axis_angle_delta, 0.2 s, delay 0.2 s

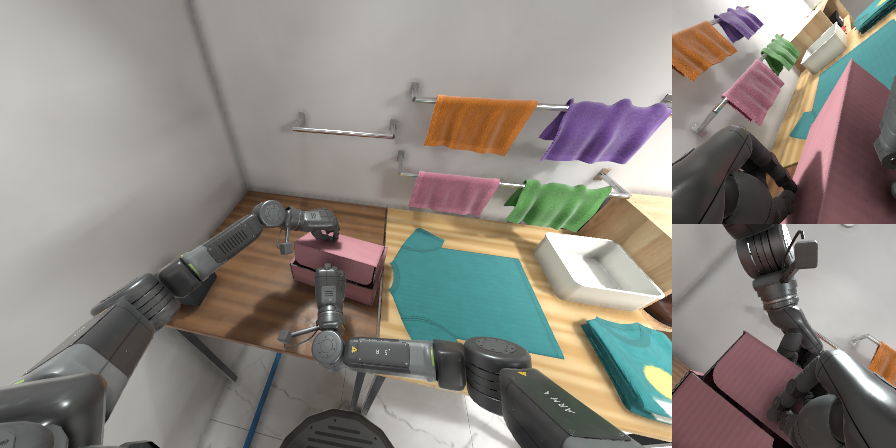R 471 103 867, 82 14 -55, 54 11 83, 0, tips 11 50 120, 23 45 124, 6 45 63, -10 43 56, -22 42 51. L 573 92 898, 27 -29 -92, -34 86 -37, 0, tips 12 -42 121, 18 -50 125, 6 -44 65, -10 -42 58, -22 -42 52. Base. Head 8 42. Camera 83 13 1425, 72 10 -68, 14 -99 0

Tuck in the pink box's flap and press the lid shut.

right position: 0.1 0.1 -0.6; rotation: 0.38 -0.50 0.78 0.1; thumb: 0.1 0.1 -0.1; index: -0.1 -0.2 -0.1; middle: 0.0 0.0 0.0; ring: 0.0 0.0 0.0; little: 0.0 0.0 0.0
left position: -0.2 0.0 -0.6; rotation: 0.17 0.97 -0.19 0.2; thumb: 0.3 -0.1 0.0; index: 0.1 0.5 -0.2; middle: 0.0 0.0 0.0; ring: -0.1 0.0 0.0; little: 0.0 0.1 0.1
base: 0.0 0.0 0.0
